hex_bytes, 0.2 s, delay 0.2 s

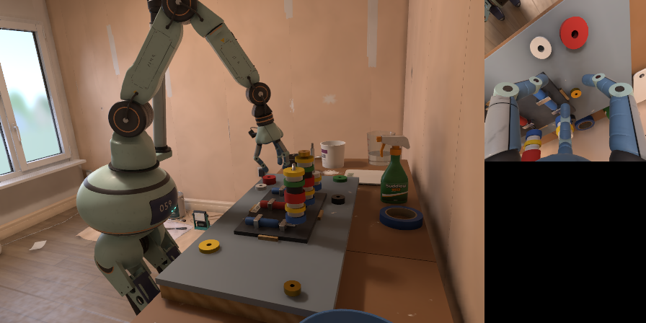R 95 297 1058, 19 98 2, 97 -19 13, 61, tips 0 -38 147, 33 19 147, -33 19 146. Base. Camera 1196, -2 25 97, 100 8 0

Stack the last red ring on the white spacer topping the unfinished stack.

92F7B78808C7804800928800800800800800800800800800800800800
